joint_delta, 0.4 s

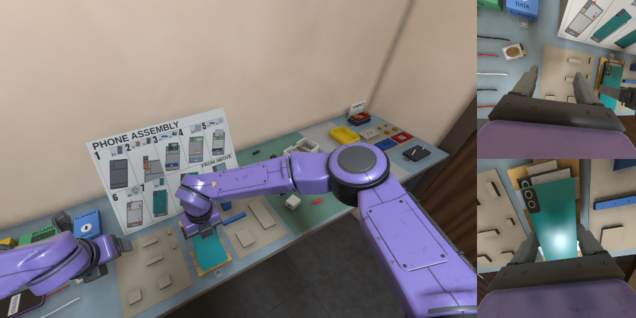R joints 97 13 66 87 76 80 33, 488 1 835, 0 0 -100, 26 -97 0, 75. L joints 141 55 26 136 47 57 85, 456 224 909, 49 -3 -87, 22 -96 15, 70. Torso joints 727. Base. Camera 132 -19 1450, 73 -17 -66, -22 -97 0

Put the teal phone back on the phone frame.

R493487500468506502480498 B500500500
